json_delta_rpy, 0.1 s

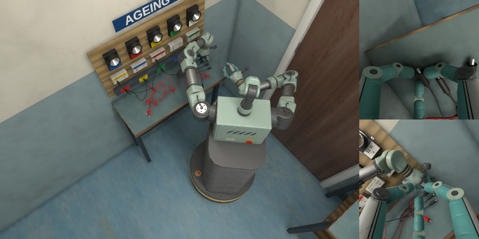R 497 65 944, 84 53 0, 13 -21 -97, 22, tips 0 -19 147, 17 10 147, -17 9 147. L 668 250 803, 13 12 -98, -61 -77 -17, 20, tips 0 18 133, 15 -9 133, -16 -9 133. Base. Camera -618 221 2298, 44 8 -89, 11 -99 -3

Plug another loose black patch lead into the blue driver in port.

{"left": {"grip": 0.08, "index": {"index_x": -1.3, "index_y": 0.8, "index_z": 0.0}, "middle": {"middle_x": 1.3, "middle_y": 0.5, "middle_z": 0.0}}}
